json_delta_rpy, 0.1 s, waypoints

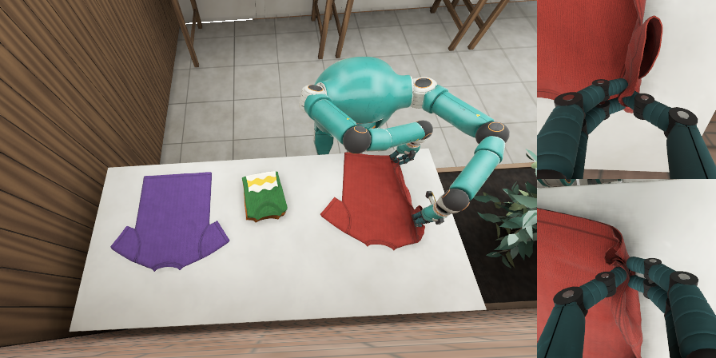R 310 156 862, 1 1 -100, 1 100 1, 0, tips 0 -8 144, 12 8 146, -12 8 145. L 609 157 889, 2 -1 -100, 1 100 -1, 0, tips 0 3 141, 12 -7 144, -12 -7 144. Base. Camera 888 -434 1963, -43 -1 -90, 6 100 -4

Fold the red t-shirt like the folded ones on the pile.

{"right": {"position": {"x": 1.9, "y": 0.9, "z": -3.5}, "thumb": {"thumb_x": 0.0, "thumb_y": 8.2, "thumb_z": -4.0}, "index": {"index_x": 0.0, "index_y": -7.3, "index_z": -3.2}, "middle": {"middle_x": 0.0, "middle_y": -7.1, "middle_z": -3.1}}, "left": {"position": {"x": 0.4, "y": 18.9, "z": -4.5}, "thumb": {"thumb_x": 0.0, "thumb_y": -20.7, "thumb_z": -13.3}, "index": {"index_x": 0.0, "index_y": 18.9, "index_z": -10.2}, "middle": {"middle_x": 0.0, "middle_y": 17.9, "middle_z": -9.6}}, "base": {"forward": 0.0, "left": -0.3, "turn_left": 0.0}}
